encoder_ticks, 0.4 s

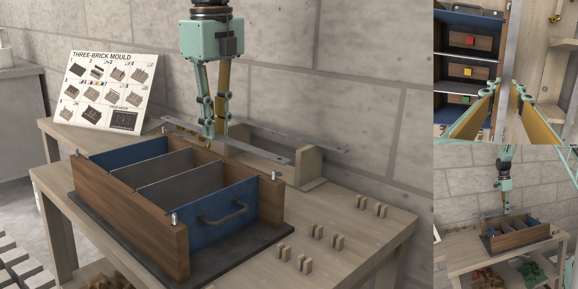R joints 2 34 106 0 38 -86, 773 -26 172, 2 0 -100, 99 -10 2, 23. Torso joints 159. Base. Camera 164 -610 448, 68 65 -35, 69 -73 -2
2071,2440,3259,2046,2479,1071,23,159,0,0,2048

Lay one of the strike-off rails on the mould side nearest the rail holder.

2071,2437,3276,2047,2480,1069,14,159,0,0,2048
